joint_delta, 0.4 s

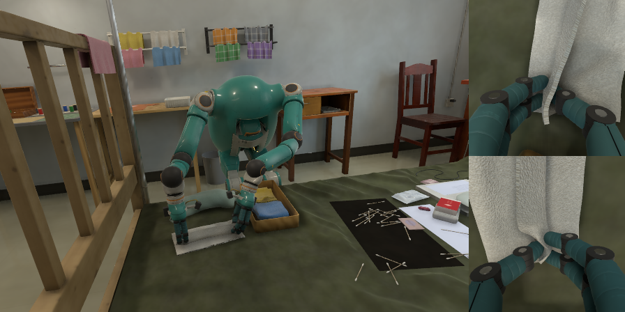R joints 70 38 12 69 25 -102 -10, 631 -406 32, 7 1 -100, 99 11 7, 0, tips 0 -12 146, 12 5 146, -12 4 146. L joints 98 3 -45 47 45 -59 62, 624 -210 28, 23 -44 -87, -97 -19 -16, 0, tips 0 7 147, 12 -6 148, -12 -7 148. Torso joints 171. Base. Camera 1448 -365 597, -93 19 -32, 22 97 -6

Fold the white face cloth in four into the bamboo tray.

R509500492484494505499500t500513495i500490496m500492497 L506496506478510509483500t500488494i500510495m500509496
